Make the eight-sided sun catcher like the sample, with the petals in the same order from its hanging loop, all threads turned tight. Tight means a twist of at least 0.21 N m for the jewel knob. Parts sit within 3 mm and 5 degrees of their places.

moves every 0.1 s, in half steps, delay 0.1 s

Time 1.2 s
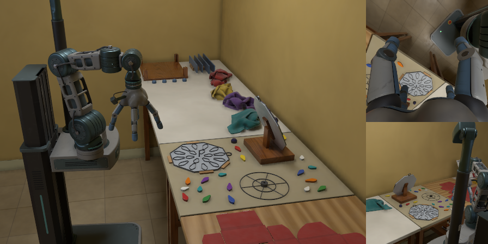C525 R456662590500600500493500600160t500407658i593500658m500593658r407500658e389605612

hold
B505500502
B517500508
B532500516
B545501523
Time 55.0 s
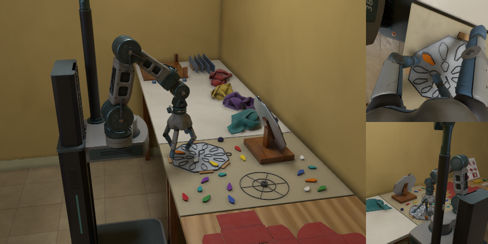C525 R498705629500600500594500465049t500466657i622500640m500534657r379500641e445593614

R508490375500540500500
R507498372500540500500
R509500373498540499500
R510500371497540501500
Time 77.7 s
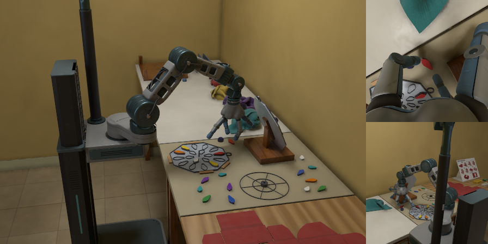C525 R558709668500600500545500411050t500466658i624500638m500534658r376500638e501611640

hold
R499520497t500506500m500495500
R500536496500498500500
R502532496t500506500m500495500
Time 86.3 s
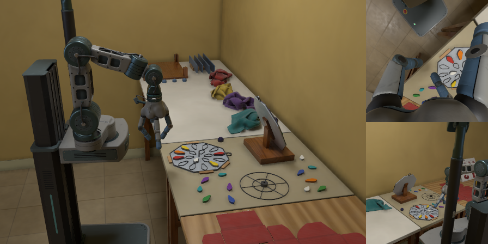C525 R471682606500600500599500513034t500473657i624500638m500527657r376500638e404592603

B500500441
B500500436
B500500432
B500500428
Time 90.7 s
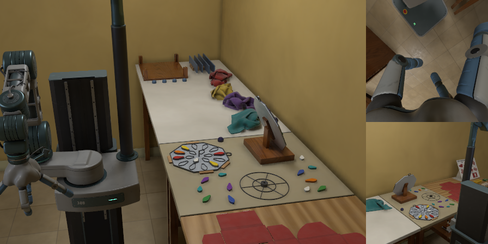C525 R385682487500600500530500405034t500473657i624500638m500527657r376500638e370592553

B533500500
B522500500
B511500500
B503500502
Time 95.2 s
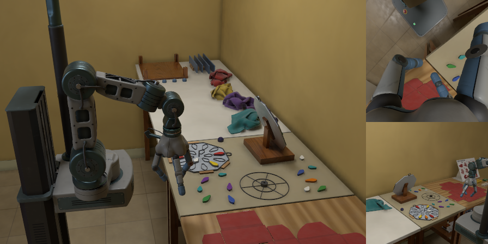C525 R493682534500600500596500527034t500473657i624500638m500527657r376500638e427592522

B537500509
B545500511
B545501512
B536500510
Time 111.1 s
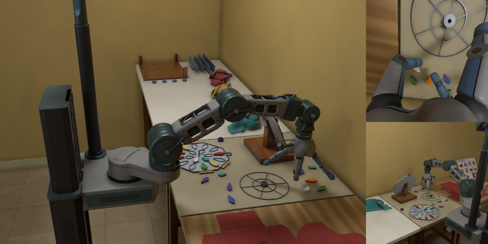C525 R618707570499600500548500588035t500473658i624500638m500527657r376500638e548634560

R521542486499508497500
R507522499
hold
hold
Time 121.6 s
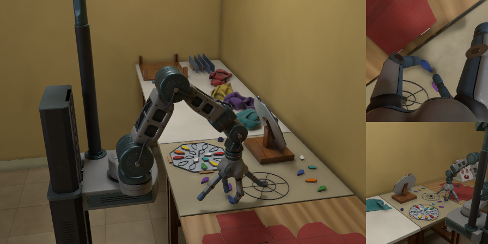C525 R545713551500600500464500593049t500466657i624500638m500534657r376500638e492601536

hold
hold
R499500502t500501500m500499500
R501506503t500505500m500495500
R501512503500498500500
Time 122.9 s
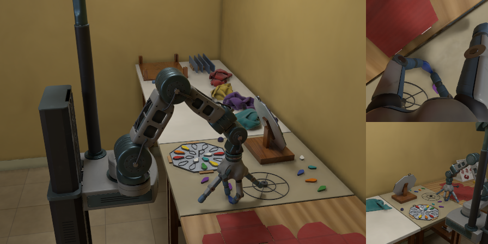C525 R546715551500600500463500593029t500476656i619500643m500524656r380500642e493602537

Rt500503499i493500505m500494498r507500505
R500500500i493500505r507500505
R500498500i493500505r507500505
R498484504i493500505r507500505
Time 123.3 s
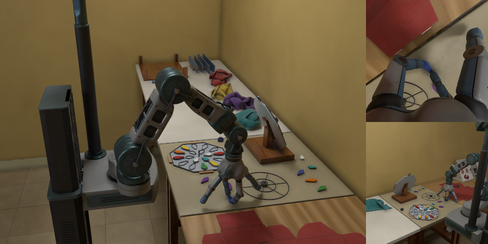C525 R546715551500600500463500593029t500476656i612500648m500524656r387500647e493602537

R496464507500502500500i493500504r507500505
R485452528497508501500i493500504
R465452561495520502500i493500504r502500501
R447466590495528502500i493500503r498500499
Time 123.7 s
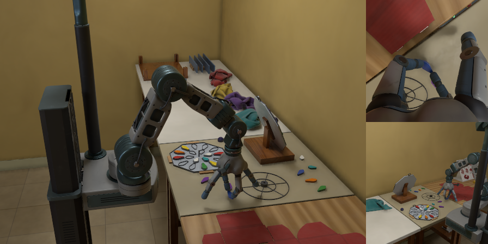C525 R543707555500600499467501594029t500476656i604500653m500524656r394500652e487598538

R440484604494532503500
R436496606494532503500i497500501r500500499
R436500611492534502500r499500499
R436500611493534501500r501500500e500508550
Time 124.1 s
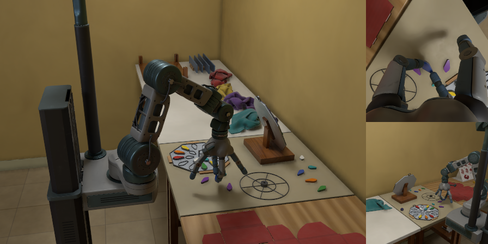C525 R531704576498600494489506599029t500476656i598500655m500524656r393500652e485597546

R436500611493534501500r505500503
R436504606493534501500
R440510608494532499500
R450522589496526500500
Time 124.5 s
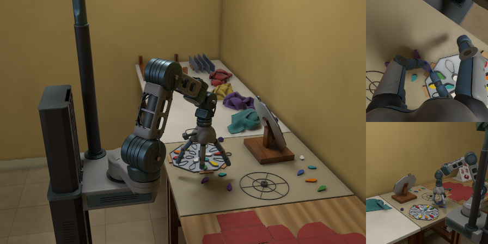C525 R517704599497599488513512598029t500476656i598500655m500524656r397500654e487599559

R465536556497518501500
R484536525499510502500
R495522509
hold
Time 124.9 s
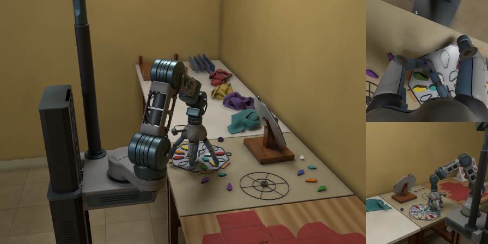C525 R511711609495599486524515596029t500476656i598500655m500524656r398500654e489602567

hold
hold
R503504499
R503508499
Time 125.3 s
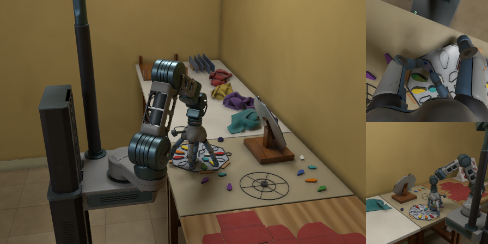C525 R511711609495599487524514596029t500476656i598500655m500524656r398500654e489602567

R504508502
R502506505503500499500
R500504504509500496500
R500504500514500494500
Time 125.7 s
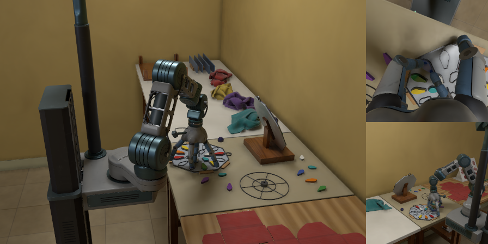C525 R511713610496599489524511596029t500476656i598500655m500524656r398500654e489603567

R499504497517500493500
R498504495516500495500
R500502496511500497500
hold
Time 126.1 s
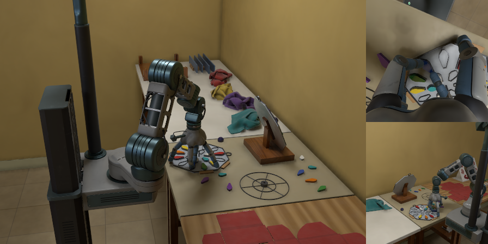C525 R511714610500600500525500597029t500476656i598500655m500524656r398500654e486601562

hold
R500500500
R500498500t500501499i507500497m500497499r494500496
R500492500t500498500i517500490m500502500r488500492
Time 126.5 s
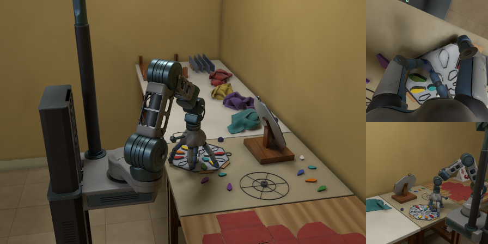C525 R511713610500600500525500597029t500476656i599500655m500524656r397500654e486601561

R503484499t500495501i520500487m500505501r480500486
R509466496500510500500i519500487m500506502r483500488
R522454489500522500500i513500490r489500491
R547460475500548500500m500502501
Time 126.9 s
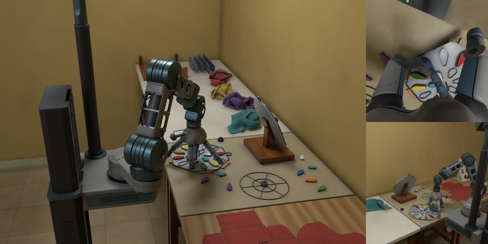C525 R513708609500600500529500596037t500472657i620500642m500528657r379500641e485599558

R570476463500570500500
R584490459500582500500r499500499
R584500457500584500500
R582512458500582500500
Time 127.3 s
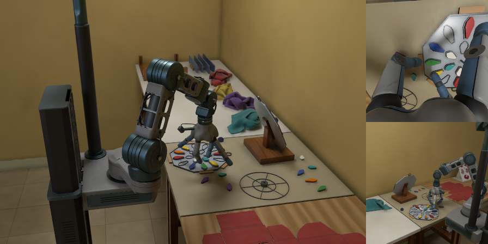C525 R527704602500600500571500570039t500471657i624500638m500529658r377500639e489600555

R576524459500576500500e535526498
R555538470500554500500
R529544484500530500500
R511532497
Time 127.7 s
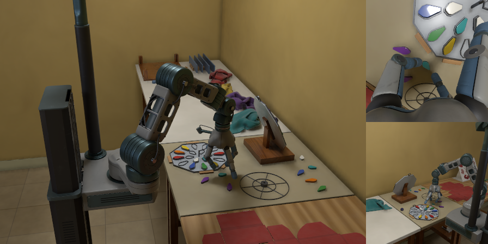C525 R541711594499600500596501528039t500471657i624500638m500529658r376500639e496605555

R502512501499502497500
hold
hold
R500500500500500500500
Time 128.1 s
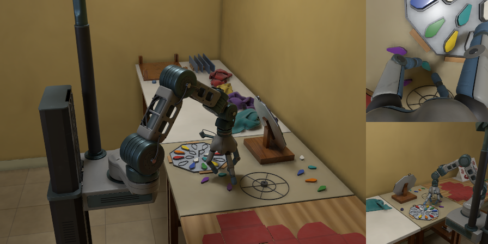C525 R541712594500600500596500527039t500471657i624500638m500529658r376500639e497605556

R501506498t500504500m500495500
R500512496500502500500
R500514496t500504500m500495500
R499508497500502500500t500504500m500495500
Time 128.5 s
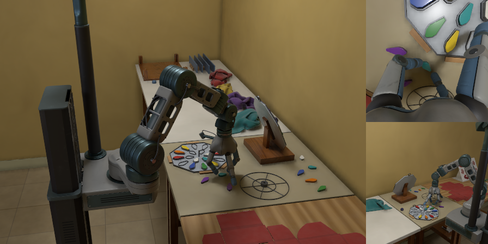C525 R541714594500600500596500526031t500475657i624500638m500525658r376500639e497606556

R500502500t500504500m500495500
Rt500504500m500495500
Rt500505500m500494500
Rt500501500m500498499
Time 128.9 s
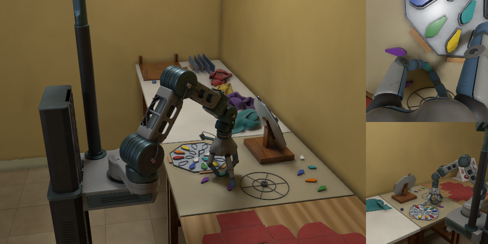C525 R541715594500600500597500526023t500479657i624500638m500520658r376500639e498606556

Rt500502498i499500501m500494497r501500500
Rt500504498i496500504m500492496r504500503
Rt500506498i493500506m500491496r507500506
Rt500505498i493500506m500492496r507500505
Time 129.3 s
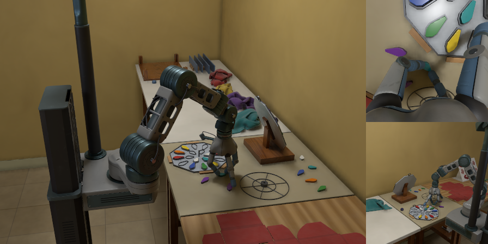C525 R541715594500600500597500526015t500482656i621500641m500516656r380500641e497606556

Rt500505498i493500505r507500505
Ri493500505r507500505
R500498500i493500505r507500505
R499492502i493500505r507500505
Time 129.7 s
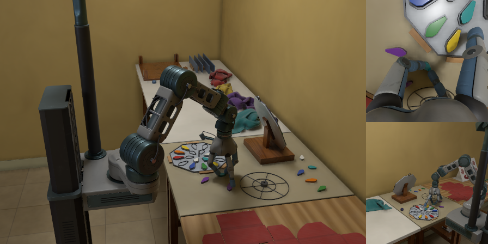C525 R541715594500600500597500526015t500482656i613500647m500516656r387500647e497606556

R494470506i493500505r507500504
R484450517499500502500i493500504r507500504
R457450547500500504500i495500503r508500504
R429462578499500506500
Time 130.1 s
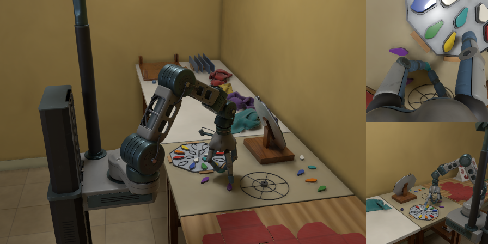C525 R539707596500600500597501526015t500482656i605500652m500516656r395500652e494603556

R411480598498498508500i496500502r505500503
R407494602497498510500
R407504602499498511500e495518556
R411512598500498509500i497500501r502500501e497518557
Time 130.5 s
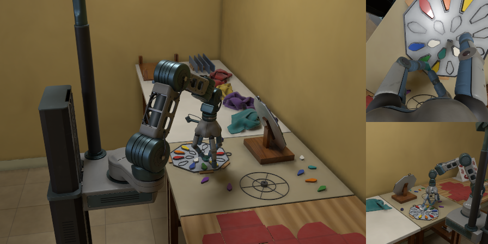C525 R521704616494600498596506527015t500482656i601500654m500516656r401500655e492603565

R432528572501500507500e502520551
R460542544i497500501
R483534518501500503500
hold
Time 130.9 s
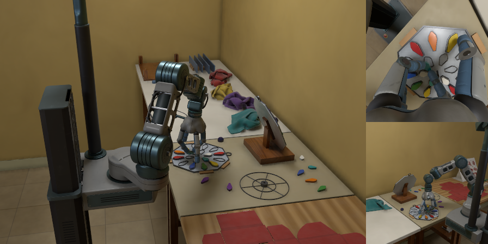C525 R508710629490599498596510527015t500482656i598500655m500516656r402500656e492607574

hold
hold
hold
R501506498501500498500
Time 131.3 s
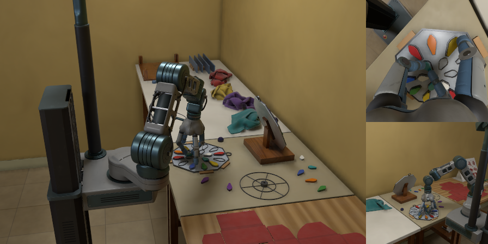C525 R508711630490599498596510527015t500482656i597500656m500516656r402500656e492607574

R502512496
R502512496500500496500
R503508499501500494500
R502504501503500490500
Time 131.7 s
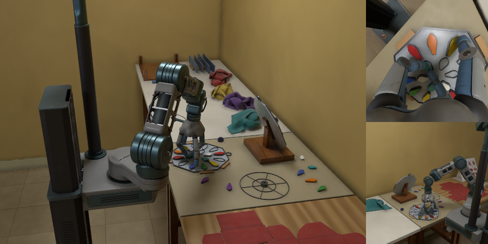C525 R508713629493600499596507527015t500482657i597500656m500516656r402500656e492607574

R502504501502500488500
R500504500502500488500
R498506499502500488500e490488501
hold
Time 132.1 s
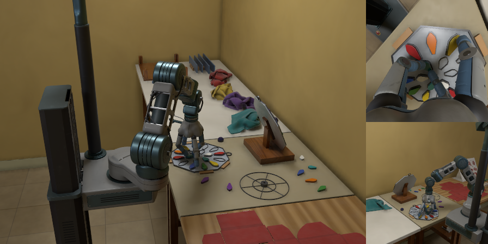C525 R509713629500600500596500527015t500482656i597500656m500516656r402500656e489605574

hold
hold
R498500499
R496498500t500499499i507500497m500498498r493500497
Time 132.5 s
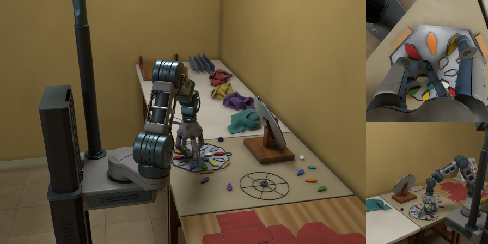C525 R509713629502600501596498527015t500482656i597500656m500516656r402500656e489605574

R494492499t500490501i515500492m500509501r483500490
R495484497t500484501i520500488m500516501r484500490
R504466488500494500500t500486502m500516502r486500490e501480480
R516454475500484500500i512500491m500511501r487500490
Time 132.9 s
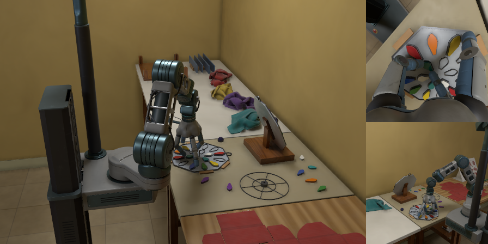C525 R508711629502600501596498528037t500471657i613500647m500527657r388500647e488603572

R538460446499464502500i508500493m500505500r491500493
R556476417497446501500t500499500i506500494r493500495
R568490398497438501500
R570498395497436501500
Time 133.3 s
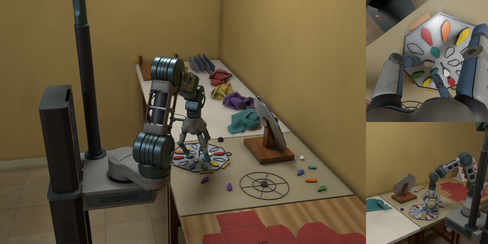C525 R516704616502600501584498554049t500466658i623500639m500534657r377500639e489598560

R570500395497434501500
R571500397498432499500
R572500396498434499500
R569502396497434501500
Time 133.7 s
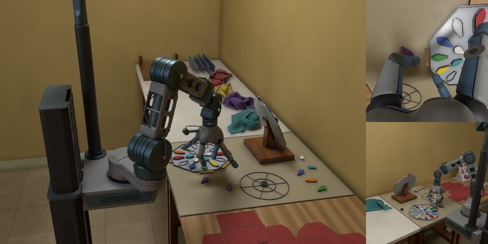C525 R531704594501600501550499587049t500466658i624500638m500534657r376500638e490597550

R567512400497436501500
R563524409498442499500
R543538437498460499500
R522546467498478499500
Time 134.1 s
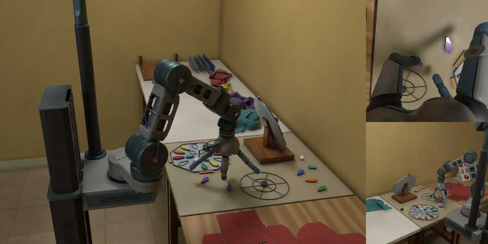C525 R545707574500600501509500600049t500466658i624500638m500534657r376500638e495599546

R507534490
hold
hold
hold
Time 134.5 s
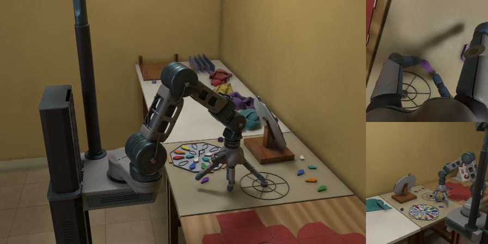C525 R546713572500600500503500600049t500466658i624500638m500534657r376500638e498600547

R502500501
hold
R500502500t500505500m500495500e497508496
R502508501500498500500
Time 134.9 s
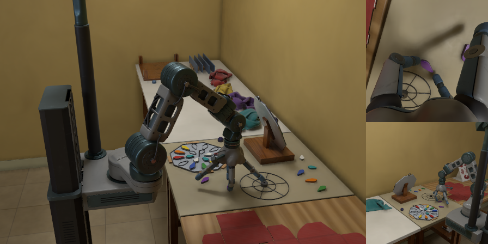C525 R546713572500600500503500600045t500468658i624500638m500532657r376500638e498601546

R500514500t500505500m500495500
Rt500505500m500495500
Rt500505500m500495500
R500500500t500502499m500499499
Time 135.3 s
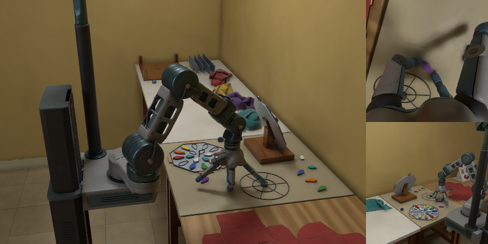C525 R546715572500600500502500600036t500473658i624500638m500528658r376500638e498602547

Rt500504498i499500501m500494497r501500501
Rt500504498i495500504m500493497r505500504
Rt500505498i493500506m500492497r507500506
Rt500505498i493500506m500493498r507500506
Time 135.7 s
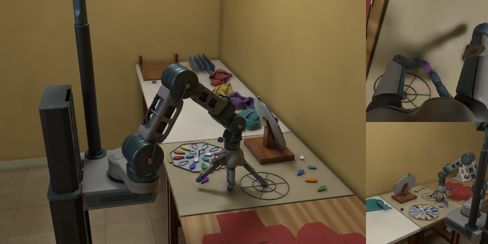C525 R547715572500600500502500600029t500476656i619500643m500524656r381500643e499602547

Ri493500505r507500505
Ri493500505r507500505
R500500500i493500505r507500505
R500498500i493500505r507500505
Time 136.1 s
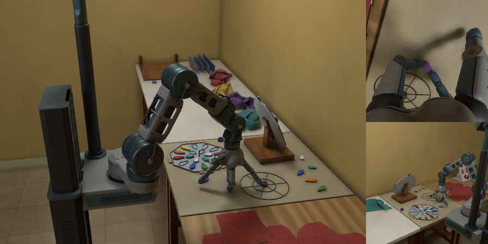C525 R547715572500600500502500600029t500476656i612500648m500524656r388500648e498602547

R497486501i493500505r507500505
R495466504500502500500i493500504r507500504
R480452521499510502500i496500502r504500502
R456450544498522504500
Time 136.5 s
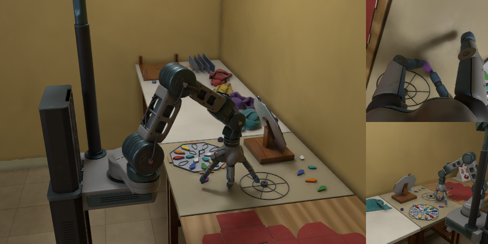C525 R545709573500600500505500600029t500476656i604500653m500524656r396500653e495599546

R434464567495532504500i497500501r503500501
R421482580493538505500i496500502r504500502
R416496584493540505500
R413500585494540506500i496500502r504500502
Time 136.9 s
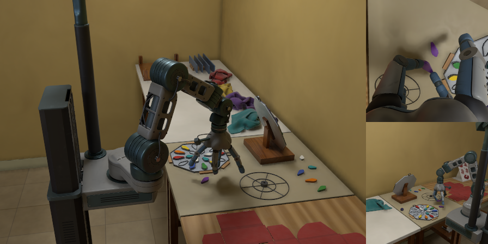C525 R527704591496600496534505594029t500476656i600500655m500524656r400500655e489597550

R413500585494540506500
R413502585493540505500
R416506584493540505500
R418510581494540503500e499516552
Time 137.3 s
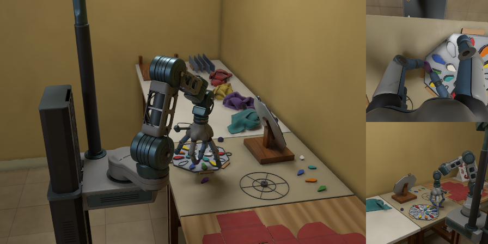C525 R509705608492599492559512580029t500476656i598500656m500524656r402500656e489597559

R433520566496532503500
R457536543496520503500
R480536521499510502500
R495520509
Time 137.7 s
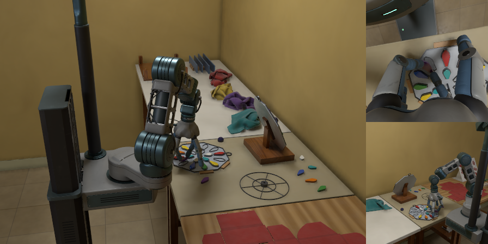C525 R501710616490599490569514571029t500476656i598500656m500524656r402500656e490601569

hold
hold
hold
R503506499
